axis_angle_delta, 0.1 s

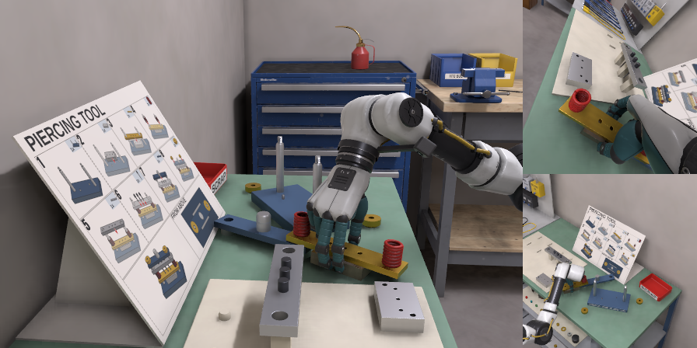R 590 -392 880, -1 -1 -100, 87 50 -2, 45, tips 15 17 124, 24 77 125, 6 77 125, -10 42 56, -22 41 51. Base. Camera 1011 234 1263, -39 -87 -31, -91 42 -2

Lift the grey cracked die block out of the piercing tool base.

position: -0.1 0.1 -0.1; rotation: -0.04 1.00 0.04 0.2; gripper: 3.0; thumb: 0.6 5.4 -2.5; index: -0.3 -3.1 -0.9; middle: 0.0 -2.8 -1.2; ring: 0.0 0.0 0.0; little: 0.0 0.0 0.0
base: 0.0 0.0 0.0
